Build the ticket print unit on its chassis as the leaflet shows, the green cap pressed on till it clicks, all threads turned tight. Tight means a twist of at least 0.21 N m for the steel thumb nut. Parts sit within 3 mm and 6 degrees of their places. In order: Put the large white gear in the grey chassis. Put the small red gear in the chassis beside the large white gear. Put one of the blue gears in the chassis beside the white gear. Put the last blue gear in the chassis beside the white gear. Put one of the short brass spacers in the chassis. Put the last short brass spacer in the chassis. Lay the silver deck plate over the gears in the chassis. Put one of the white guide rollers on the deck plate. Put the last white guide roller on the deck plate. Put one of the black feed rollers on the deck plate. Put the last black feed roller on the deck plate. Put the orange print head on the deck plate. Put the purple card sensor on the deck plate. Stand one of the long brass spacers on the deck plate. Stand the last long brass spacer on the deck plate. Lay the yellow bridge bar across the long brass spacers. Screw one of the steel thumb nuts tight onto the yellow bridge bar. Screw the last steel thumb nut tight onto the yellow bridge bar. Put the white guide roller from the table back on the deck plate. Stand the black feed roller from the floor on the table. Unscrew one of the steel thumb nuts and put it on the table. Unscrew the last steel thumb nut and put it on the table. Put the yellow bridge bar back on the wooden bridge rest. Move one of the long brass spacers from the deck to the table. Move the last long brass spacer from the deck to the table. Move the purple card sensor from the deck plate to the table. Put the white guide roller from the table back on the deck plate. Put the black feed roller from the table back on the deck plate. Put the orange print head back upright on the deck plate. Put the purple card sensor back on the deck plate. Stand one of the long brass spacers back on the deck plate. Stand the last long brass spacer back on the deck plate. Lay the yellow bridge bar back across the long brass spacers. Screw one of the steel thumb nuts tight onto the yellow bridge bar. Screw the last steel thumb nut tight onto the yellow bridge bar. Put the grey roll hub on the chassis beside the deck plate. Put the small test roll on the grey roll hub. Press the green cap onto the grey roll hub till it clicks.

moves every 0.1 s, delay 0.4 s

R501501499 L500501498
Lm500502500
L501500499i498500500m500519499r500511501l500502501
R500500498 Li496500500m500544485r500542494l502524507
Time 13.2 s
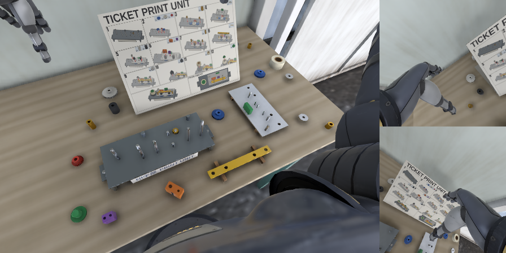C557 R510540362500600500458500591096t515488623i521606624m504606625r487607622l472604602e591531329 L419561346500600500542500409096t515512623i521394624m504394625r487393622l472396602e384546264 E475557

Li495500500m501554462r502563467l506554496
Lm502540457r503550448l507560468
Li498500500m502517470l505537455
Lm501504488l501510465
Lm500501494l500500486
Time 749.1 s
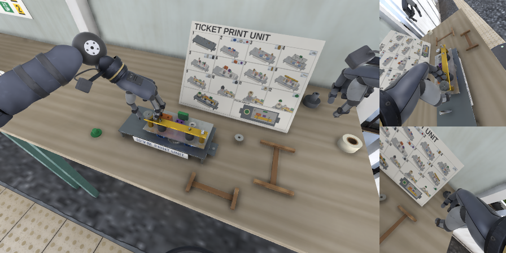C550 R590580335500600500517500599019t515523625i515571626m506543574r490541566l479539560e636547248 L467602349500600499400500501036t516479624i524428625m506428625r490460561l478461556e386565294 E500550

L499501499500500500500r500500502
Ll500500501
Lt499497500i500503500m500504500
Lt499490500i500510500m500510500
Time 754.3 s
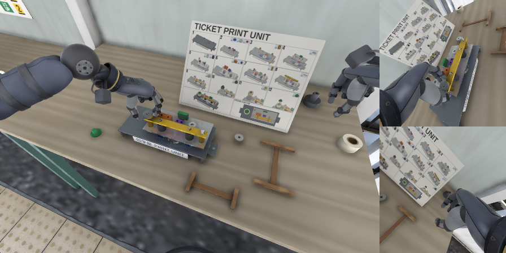C550 R590580335500600500517500599019t515523625i515571626m506543574r490541566l479539560e635547248 L466602349500600500411500453036t515479624i524428626m506428625r490460565l478461559e380562288 E500550

Lt500490500i500506500m500510500
Lt500495500i500506500m500505500
Lt499496500i500506500
Lt500495499i499504499m500504499
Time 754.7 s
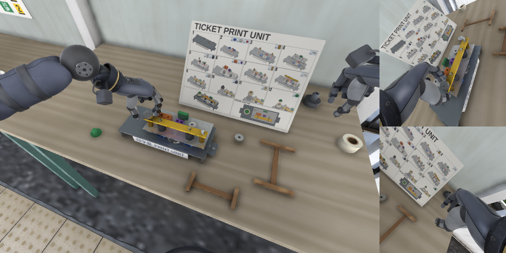C550 R590580335500600500517500599019t515523625i515571626m506543574r490541566l479539560e635547248 L466602348501600500412501452036t515479624i524428626m506428625r490460566l479461560e380562288 E500550

Lt501483495i498508498m500510497r500500498l500500498
Lt502477492i498511496m500512495r500500497
Ll501500497
Li499512496m499512495r500500497
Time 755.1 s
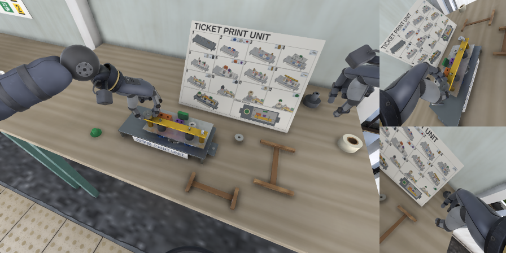C550 R589580335500600500517500599019t515523625i515571626m506543574r490541566l479539560e635547248 L467602348500600500412500452024t515472625i524434626m506433626r490460566l479461560e379562288 E500550

Lr500500497l501499497
Lt502478493
L499500499500501500500m500512496r500499497l500500498
L498501499500510500500t502479493l500500498
L497501499500519500500
L497501498500523500500r500499497l500499498
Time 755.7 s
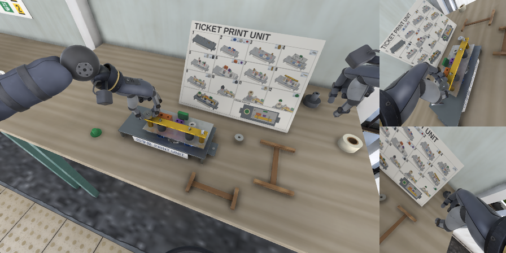C550 R589580335500600500517500599019t515523625i515571626m506543574r490541566l479539560e635546248 L466602348500600500412500452021t515471624i525435625m505434625r490460561l479461556e379562288 E500550

L498501498500522500500t499477492i497513496m500512495
L498501497500514500500t497475491i497515496m500513495
L498500497500506500500t495474490i498516495r500499499l500499499
Li498516495m501513495
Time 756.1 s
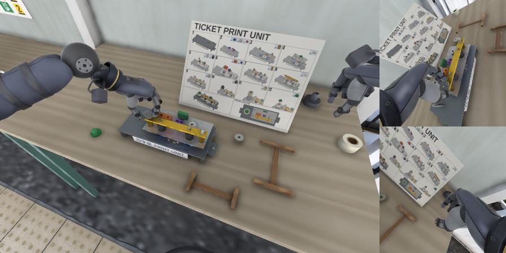C550 R589580335500600500517500599019t515523625i515571626m506543574r490541566l479539560e635547248 L466602349500600500406500465021t518470624i525434625m505435625r490459559l479460553e381563289 E500550

Lt495476490i498514495
L498501499500501500500t494478492i498512496
L497501499500508500500
L497501500500516500500
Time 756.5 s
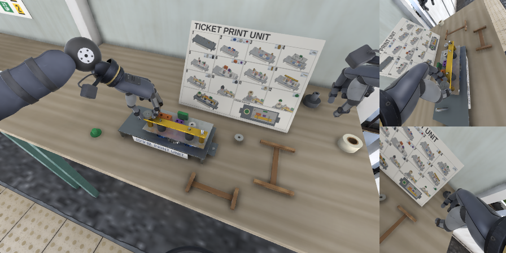C550 R589580335500600500517500599019t515523625i515571626m506543574r490541566l479539560e635546248 L466602348500600500401500485020t520470624i524435626m505435625r490458556l478459551e383564291 E500550

L497501500500520500500t493479493i498511497m500513495
L497501500500519500500t492480493
L498501500500513500500t490481493m500512495
Lt488482493i498511497
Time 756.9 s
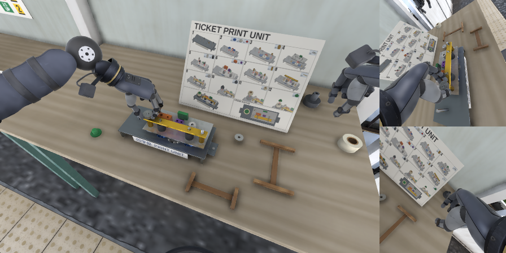C550 R589580335500600500517500598019t515523625i515571626m506543574r490541566l479539560e635547248 L466602348500600500400500493020t520470624i524436625m506434626r490457556l478458551e384564292 E500550

Lt487482493
hold
Lt494487496i499508497m501509496
Lt496495499i500503499m500503499
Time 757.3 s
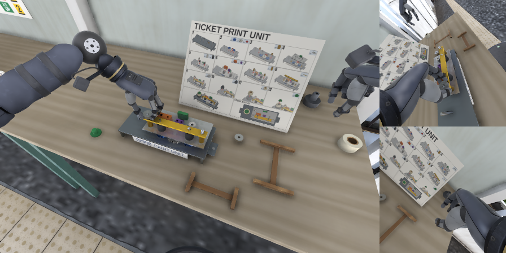C550 R589580335500600500517500599019t515523625i515571626m506543574r490541566l479539560e635546248 L466602349501600500401501513019t522469624i524435625m505434626r490457556l478458551e388565296 E500550

L499501499t500501500i500499500m500499500
Lt499502500i500498500m500498500
Lt498503500i500497500m500496500
Lt498504500i500496500m500496500
Lt495507500i500495500m501495500r500500503l500502504
Lt495506500m501497500r500501504l500501503
Lt495504500r500502507l501502506
